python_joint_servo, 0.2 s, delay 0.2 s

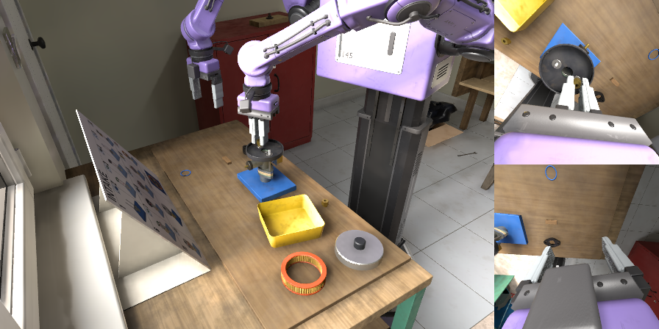R joints 161 10 -15 121 4 -45 0, 415 -354 193, 0 0 -100, 0 -100 0, 94. L joints 118 -11 56 81 110 72 68, 435 -115 149, 0 0 -100, 27 -96 0, 14. Torso joints 761. Base. Camera 1010 465 606, -56 -62 -55, -71 70 -6
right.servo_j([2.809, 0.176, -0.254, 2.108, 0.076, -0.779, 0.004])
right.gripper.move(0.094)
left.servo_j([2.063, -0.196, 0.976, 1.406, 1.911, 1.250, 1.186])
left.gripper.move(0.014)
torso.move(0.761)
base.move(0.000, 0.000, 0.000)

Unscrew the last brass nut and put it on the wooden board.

right.servo_j([2.805, 0.178, -0.254, 2.106, 0.075, -0.778, 0.003])
left.servo_j([2.130, -0.245, 0.903, 1.404, 2.057, 1.180, 2.229])
left.gripper.move(0.000)
